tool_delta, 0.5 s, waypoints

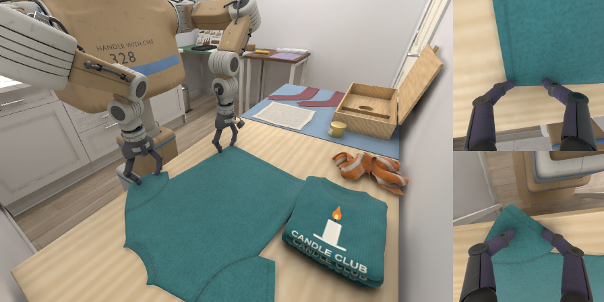R -263 450 510, 0 100 0, 69 0 72, 45, tips 0 -31 146, 0 30 147. L -8 450 681, 0 100 0, -70 0 -71, 45, tips 0 31 146, 0 -31 146. Base. Camera 468, -1 57 82, 100 1 0

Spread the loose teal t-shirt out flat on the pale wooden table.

R500500504501500500495t500503500i500495500 L500500502500499499494t500497499i500505499 B500500500
